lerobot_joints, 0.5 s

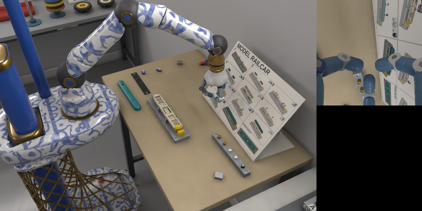R joints 20 40 -9 78 10 58 10, 575 -232 127, 9 0 -100, 75 -66 6, 20, tips 0 -18 133, 15 9 133, -15 9 132. Torso joints 581. Base. Camera -10 -1011 950, 29 68 -67, 91 -42 -3
{"j1.pos": 19.6, "j2.pos": 40.0, "j3.pos": -9.0, "j4.pos": 78.2, "j5.pos": 9.7, "j6.pos": 58.2, "j7.pos": 10.3, "grip.pos": 14, "thumb_x.pos": 0.0, "thumb_y.pos": -17.7, "thumb_z.pos": 132.5, "index_x.pos": 15.3, "index_y.pos": 9.2, "index_z.pos": 132.7, "middle_x.pos": -15.3, "middle_y.pos": 8.9, "middle_z.pos": 132.4, "t1.pos": 581.0, "forward.pos": 0.0, "left.pos": 0.0, "turn_left.pos": 0.0}

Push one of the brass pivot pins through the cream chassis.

{"j1.pos": 33.4, "j2.pos": 52.1, "j3.pos": -7.9, "j4.pos": 64.0, "j5.pos": 7.6, "j6.pos": 63.7, "j7.pos": -9.4, "grip.pos": 14, "thumb_x.pos": 0.0, "thumb_y.pos": -18.1, "thumb_z.pos": 132.0, "index_x.pos": 15.5, "index_y.pos": 9.4, "index_z.pos": 132.8, "middle_x.pos": -15.4, "middle_y.pos": 8.8, "middle_z.pos": 132.6, "t1.pos": 581.0, "forward.pos": 0.0, "left.pos": -0.1, "turn_left.pos": 0.0}
